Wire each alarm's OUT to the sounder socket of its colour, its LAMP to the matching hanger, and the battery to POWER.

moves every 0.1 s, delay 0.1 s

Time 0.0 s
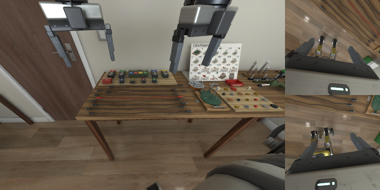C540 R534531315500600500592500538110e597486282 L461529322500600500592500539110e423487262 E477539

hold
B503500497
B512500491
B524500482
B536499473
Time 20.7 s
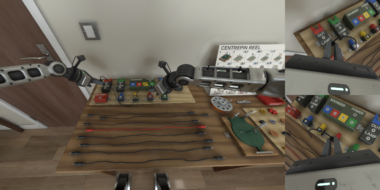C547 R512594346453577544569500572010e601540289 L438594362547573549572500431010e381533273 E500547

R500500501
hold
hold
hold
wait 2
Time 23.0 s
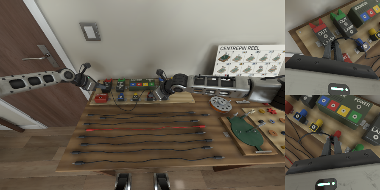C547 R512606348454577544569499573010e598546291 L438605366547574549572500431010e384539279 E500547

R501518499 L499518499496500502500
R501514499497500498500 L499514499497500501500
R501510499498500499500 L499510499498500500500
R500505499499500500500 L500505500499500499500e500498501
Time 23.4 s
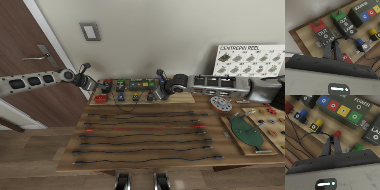C547 R512606348454577544569499573010e598546291 L438605366547574549572500431010e384539278 E500547

R500502500499500501500e501498500 L500502500500500499500
R500501500 L500501500
hold
hold
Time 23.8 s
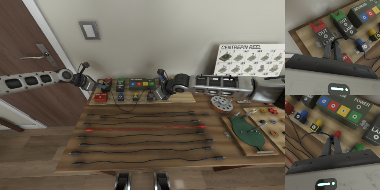C547 R512605347453576544569500573010e600545289 L438604364548572549572500431010e384538276 E500547

R500501500500500500510 L500501500500500500510
R500501500500500500508 L500501500500500500508
hold
R500500500
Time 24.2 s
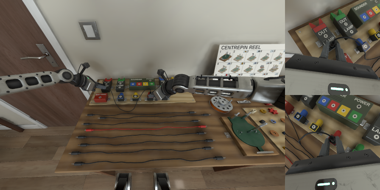C547 R512605347453576544569500573019e600545289 L438605364548573549572500431018e384538276 E500547

R500498499 L500498500
R504491496 L497491496
R508481493500500499500 L493482492499500501500
R512471491498498494500 L490472488497502505500
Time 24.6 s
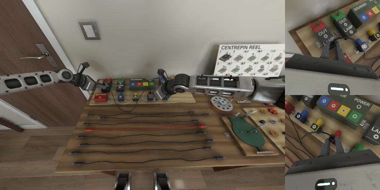C547 R512605346453576544569500573018e600544289 L438604364548573549572500431018e383537275 E500547

R514464490496496489500 L490466485495505511500
R516464489493493482500 L492465484492507518500
R519468488491491477500 L494469483489509523500
R521472488490490475500e486466510 L495473481488510525500
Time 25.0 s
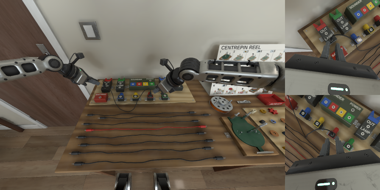C547 R518592342460583539566496575018e602534289 L434592359541580543569504427018e381529272 E500547

R524476487490489475500e484468509 L495477479488510525500
R527481487490489475500 L497481476488509525500
R529486487490490475500 L499487474488509526500
R531493487490491474500 L501495473488510526500e520480517
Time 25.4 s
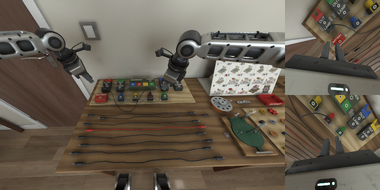C547 R527581337488597523550486585018e597521292 L432581350514596525555513417018e385519277 E500547

R533500486490490474500 L502501472488510525500e522482518
R534507486490490475500 L502508470488510525500e523487519
R535514487491490475500 L502515470488510525500
R535522487491490475500 L502522470488509525500
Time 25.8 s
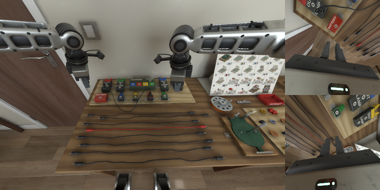C547 R542579330526596507529485595018e592516294 L432580337475597508534516407018e394512284 E500547

R533528487490490475500 L503528472488509525500
R530532489490490475500 L503533474488510525500
R527535491491491476500e477516513 L502536478488509524500
R521535493492492479500 L501536483490508521500
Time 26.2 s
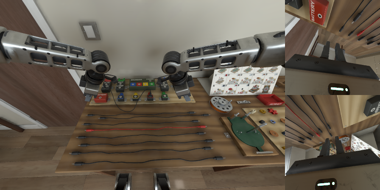C547 R556590325559581501510492599018e586520298 L433591325442581498516509402018e408514295 E500547

R514532495494493483500 L501533489492507516500e535524518
R507527497497496490500 L501527493496504509500e524519511
R503521499 L500520497
R501511499 L500511499500500500500
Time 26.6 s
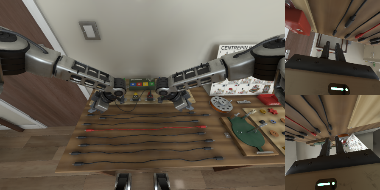C547 R563603322576565501499500600018e577528302 L433603320424565496505500400018e422524303 E500547

R500504499 L500504500
hold
L500500500
R501501500 L499501500
R505507501499499500500 L495506500500501500500
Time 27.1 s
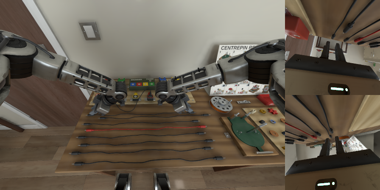C547 R563607322577564501499500600018e577530303 L433607319423564496505500400018e423526304 E500547

R509513501498499500500 L491512499500502500500
R511515501 L490515499
R510515501 L490515500
R507511500 L491512500
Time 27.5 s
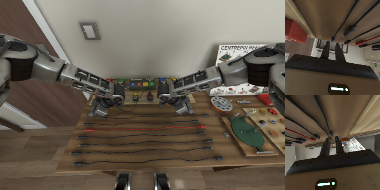C547 R566611322577564500498501600018e578533302 L430612319423564498503500400018e421528303 E500547

R504507500 L494509500
R502503500
R501501501
R501500504 L500500500
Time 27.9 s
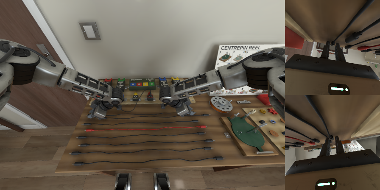C547 R569615323577564500498501600018e579534302 L428616319423564497503500400018e420531303 E500547

R500500507
R499501505501500500500
R499503502
R500503500
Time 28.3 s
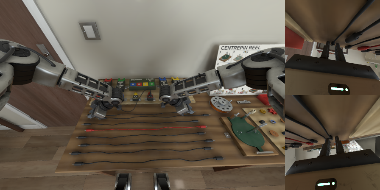C547 R569615324577564500498501600018e579535302 L428616319423564498503500400018e420530303 E500547

hold
hold
hold
R500500500500500500482 L500500500500500500482
hold
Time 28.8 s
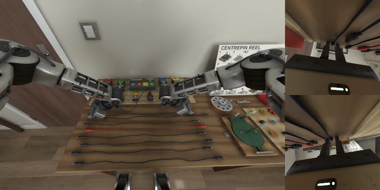C547 R569616324577564501498501600018e578535302 L428616319423564498503500400018e420530303 E500547

hold
hold
R499497500501501502500 L501497500500500499500
R497491500502502504500 L504492500502499496500
